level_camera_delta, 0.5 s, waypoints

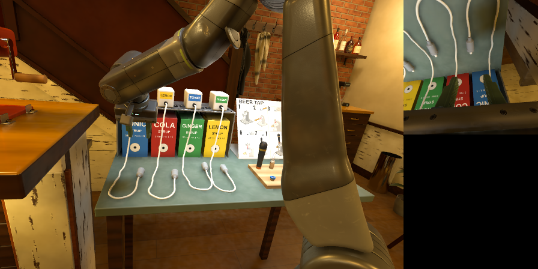R -173 230 632, -6 87 49, -99 0 -11, 44. Base. Camera 411, 3 32 95, 99 -11 0

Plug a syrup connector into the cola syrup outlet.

R499600506501500500500 B500500500
